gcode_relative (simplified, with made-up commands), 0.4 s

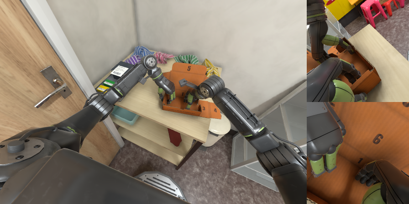R 520 -6 825, -21 13 -97, 97 18 -19, 54, tips 15 12 124, 21 81 125, 4 81 125, -13 82 121, -27 84 109. L 508 110 829, -5 -1 -100, 7 100 -1, 18, tips 16 -32 125, 24 -67 125, 7 -62 125, -10 -41 64, -21 -39 58. Base. Camera 94 27 1334, 59 22 -78, 35 -94 0

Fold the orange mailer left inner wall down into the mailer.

T1 G91 G1 X-3.2 Y0.2 Z-8.1 A0.2 B1.3 C0.0 S54.9
T1 M100 (middle) -0.9 1.4 0.4
T2 G91 G1 X0.0 Y0.0 Z0.0 A0.0 B0.0 C0.0 S15.9
